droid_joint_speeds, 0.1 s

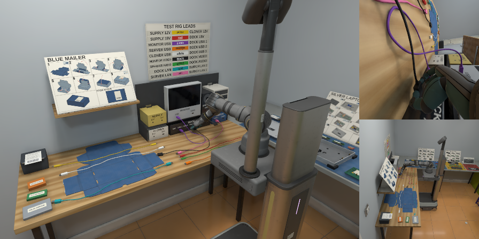R joints -18 78 -53 76 -63 -77 11, 621 -20 20, 57 -1 -82, 1 100 0, 9, tips 14 24 90, 15 54 91, 5 38 52. Torso joints 579. Base. Camera -619 847 753, 79 -47 -40, -52 -86 -1

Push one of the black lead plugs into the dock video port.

[0.08, 0.05, 0.00, -0.21, -0.03, 0.04, 0.12, 1.00, 0.000, 0.000, 0.000, 0.000, 0.000, 0.000, 0.000, 0.000, 0.000, 0.000, 0.000, 0.000, 0.00]
